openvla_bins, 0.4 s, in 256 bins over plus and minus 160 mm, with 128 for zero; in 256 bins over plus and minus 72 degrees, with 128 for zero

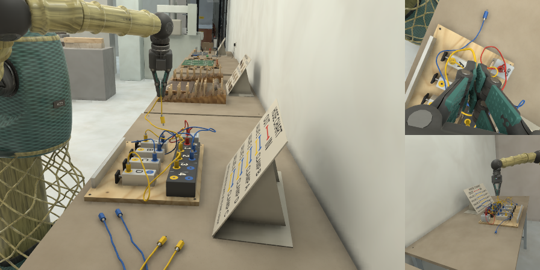R -154 -165 1216, -6 86 51, 99 -2 14, 3. Base. Camera 501, 3 -94 -33

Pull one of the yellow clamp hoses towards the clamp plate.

128 128 128 128 128 128 0 128 128 128
